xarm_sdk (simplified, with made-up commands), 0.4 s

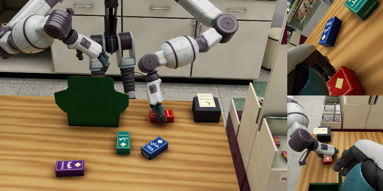R 545 -181 344, -48 8 -87, 50 84 -20, 85, tips 22 5 154, 30 110 155, 6 111 155. L 573 125 32, 5 34 -94, -99 15 0, 53, tips 22 -22 153, 30 -95 154, 6 -96 155. Base. Camera 1943 -324 1152, -79 21 -58, 24 97 2
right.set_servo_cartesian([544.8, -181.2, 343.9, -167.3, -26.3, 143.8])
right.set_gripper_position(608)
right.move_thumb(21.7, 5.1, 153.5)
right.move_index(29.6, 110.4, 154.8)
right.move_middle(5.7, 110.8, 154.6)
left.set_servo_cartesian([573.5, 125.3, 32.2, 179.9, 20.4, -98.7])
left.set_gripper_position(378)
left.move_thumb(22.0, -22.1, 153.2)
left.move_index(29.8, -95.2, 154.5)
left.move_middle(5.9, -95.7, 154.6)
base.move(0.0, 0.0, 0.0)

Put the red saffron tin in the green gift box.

right.set_servo_cartesian([599.8, -158.4, 352.6, -154.0, -26.4, 125.2])
right.set_gripper_position(606)
right.move_index(29.6, 110.6, 154.8)
right.move_middle(5.8, 110.4, 154.6)
left.set_servo_cartesian([573.4, 125.4, 32.3, 179.8, 20.3, -98.8])
left.set_gripper_position(270)
left.move_thumb(22.0, -38.8, 150.2)
left.move_index(29.7, -83.1, 153.3)
left.move_middle(6.0, -88.6, 153.4)
